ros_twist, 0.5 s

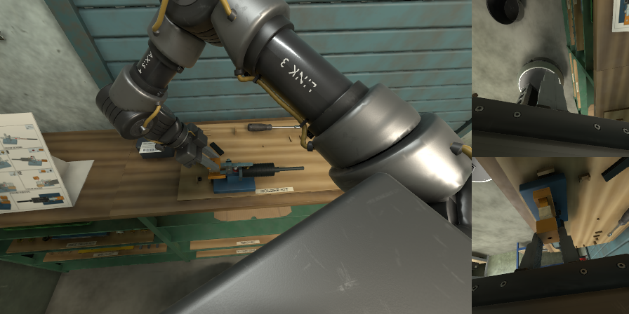R 446 -153 133, -25 -52 -82, 90 -44 0, 26. L 429 358 193, 0 0 -100, 63 -78 0, 0. Base. Head -30 52. Camera 115 -37 593, 54 -31 -79, -50 -87 0

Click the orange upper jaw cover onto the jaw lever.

right_twist: {linear: {x: -0.001, y: -0.001, z: -0.022}, angular: {x: 0.00, y: 0.00, z: 0.00}}
right_gripper: {position: 0.000}
left_twist: {linear: {x: 0.000, y: 0.000, z: 0.000}, angular: {x: 0.00, y: 0.00, z: 0.00}}
left_gripper: {position: 0.000}
cmd_vel: {linear: {x: 0.000, y: 0.000}, angular: {z: 0.000}}
head: {pan: 0.00, tilt: 0.00}
